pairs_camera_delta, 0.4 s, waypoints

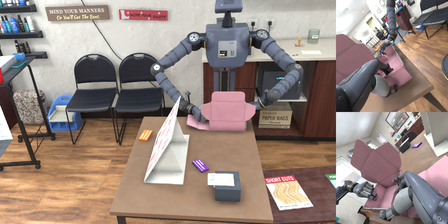R 282 10 1895, 99 8 -11, -14 50 -85, 63, tips 18 -9 122, 15 95 126, 6 44 74, -10 40 66, -21 39 60. L 470 38 1863, -18 84 52, 97 24 -6, 23, tips 15 -29 125, 24 -68 126, 7 -67 126, -10 -40 66, -21 -39 60. Base. Camera 1828, -6 -87 -49

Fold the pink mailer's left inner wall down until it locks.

R: position x=-2 y=+4 z=-2 rotation rx=+0.5 ry=+0.0 rz=+0.0 grip=+4 thumb thumb_x=-2 thumb_y=-2 thumb_z=+1 index index_x=-2 index_y=+2 index_z=-1 middle middle_x=+0 middle_y=+0 middle_z=-1 ring ring_x=+0 ring_y=+0 ring_z=+0 little little_x=+1 little_y=+0 little_z=+0 | L: position x=-2 y=+1 z=+2 rotation rx=+0.8 ry=-0.1 rz=-2.3 grip=-7 thumb thumb_x=+0 thumb_y=-8 thumb_z=+0 index index_x=+0 index_y=+1 index_z=+0 middle middle_x=-1 middle_y=-2 middle_z=+0 ring ring_x=+0 ring_y=+0 ring_z=+1 little little_x=+1 little_y=+0 little_z=-1 | base forward=+0 left=+0 turn_left=+0.0
